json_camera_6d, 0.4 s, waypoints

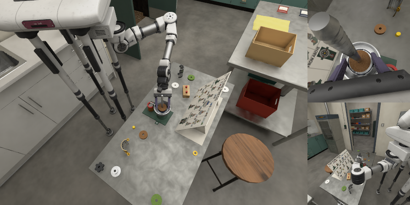R 57 27 944, 1 95 33, -100 -1 6, 67. Base. Camera 928, -5 -54 -84
{"arm": {"position": [0.057, 0.027, 0.944], "rotation": [-0.058, 0.325, -0.944, -0.998, -0.014, 0.057], "gripper": 0.067}, "base": [0.000, 0.000, 0.000]}

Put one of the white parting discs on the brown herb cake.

{"arm": {"position": [0.057, 0.024, 0.939], "rotation": [-0.058, 0.327, -0.943, -0.998, -0.013, 0.057], "gripper": 0.067}, "base": [0.000, 0.000, 0.000]}
